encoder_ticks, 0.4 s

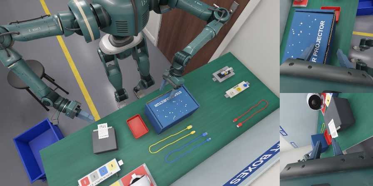R joints 16 103 -66 110 -139 -31 107, 381 -399 139, 72 54 -43, -21 -41 -89, 34. L joints 81 36 -96 112 -113 51 -13, 454 16 145, 28 -47 -84, -95 0 -31, 72. Torso joints 435. Base. Camera 692 -306 897, -37 24 -90, 51 86 2
2229,3219,1292,3303,468,1691,3266,34,2965,2463,955,3317,761,2623,1896,72,435,0,0,2048

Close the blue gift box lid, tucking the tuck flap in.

2275,3192,1217,3320,623,1682,3126,34,2988,2472,976,3320,803,2641,1889,32,435,0,0,2048
